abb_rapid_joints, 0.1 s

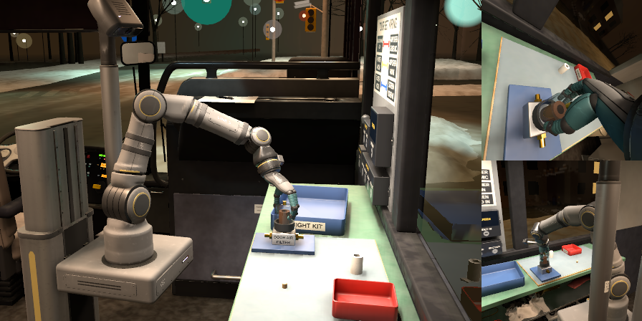R joints -75 13 -48 107 -31 53 83, 464 142 968, 0 0 -100, 80 -60 0, 47, tips 14 8 105, 18 68 106, 3 68 105. Torso joints 488. Base. Camera 714 -1182 1424, -27 94 -22, 96 27 0
MoveAbsJ [-75.2,12.7,-47.8,107.2,-30.7,52.5,83.0], vmax, fine, tool0;
g_MoveTo 47.4;
Set_thumb [14.3,7.8,104.7];
Set_index [17.9,67.5,105.5];
Set_middle [3.4,68.0,104.8];
Set_torso [488.4];
Set_base [0.0,0.0,0.0];

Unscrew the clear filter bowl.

MoveAbsJ [-71.6,0.7,-47.1,117.4,-31.6,33.2,51.6], vmax, fine, tool0;
g_MoveTo 32.4;
Set_thumb [13.1,28.9,101.6];
Set_index [17.4,55.6,104.2];
Set_middle [3.4,64.2,104.3];
